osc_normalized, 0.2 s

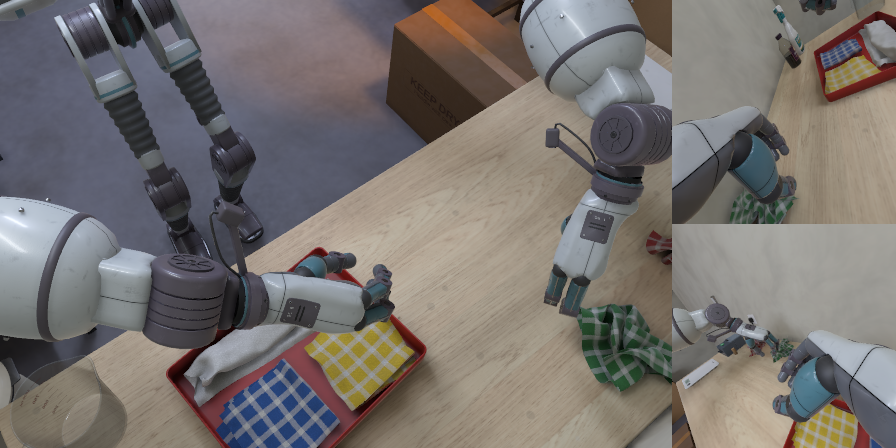R 811 -11 1082, -29 71 -64, 92 38 0, 24, tips 21 36 154, 30 80 155, 6 80 155. L 965 269 965, 10 6 -99, -52 85 0, 38, tips 21 -29 153, 30 -87 155, 6 -87 155. Base. Camera 1067 -233 1790, -41 29 -87, 58 81 0

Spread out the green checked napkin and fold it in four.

[-0.041, 0.089, 0.014, 0.118, 0.039, -0.174, 0.59, 0.000, 0.000, 0.000, 0.000, 0.000, 0.000, 0.000, 0.000, 0.000, 0.082, 0.081, -0.075, 0.010, -0.018, 0.032, 0.36, 0.000, 0.000, 0.000, 0.000, 0.000, 0.000, 0.000, 0.000, 0.000, 0.000, 0.000, 0.000]
